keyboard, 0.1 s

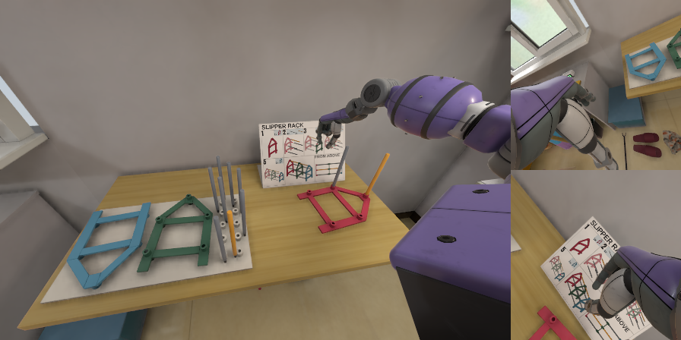R 245 321 569, -1 100 3, -53 -4 85, 10, tips 15 29 124, 16 66 126, 6 44 71, -10 40 64. L -506 226 -152, 0 100 0, 56 0 -83, 96, tips 15 12 123, 21 -106 124, 4 -106 125, -13 -107 122. Base. Head -34 38. Camera 592, 0 62 79, 100 0 0

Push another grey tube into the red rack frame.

R> a22 r2 s7 q4 x1 ring 0 0 1
